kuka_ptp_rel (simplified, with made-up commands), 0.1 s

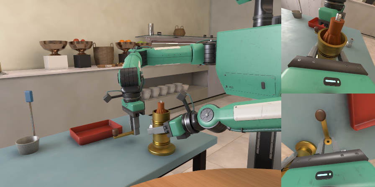R joints 89 32 -99 90 -88 82 -117, 622 -142 43, -6 1 -100, -10 -100 0, 24. L joints 78 37 -102 106 -135 5 -150, 588 -42 76, 32 -88 -34, -94 -34 0, 59. Torso joints 576. Camera 978 510 334, -50 -84 -19, -86 52 -3

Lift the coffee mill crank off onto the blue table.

R: PTP_REL {A1 -0.69, A2 -0.06, A3 -0.26, A4 -0.21, A5 -0.55, A6 -0.64, A7 -0.05}
R: GRIP(0.0)
L: GRIP(48.9)
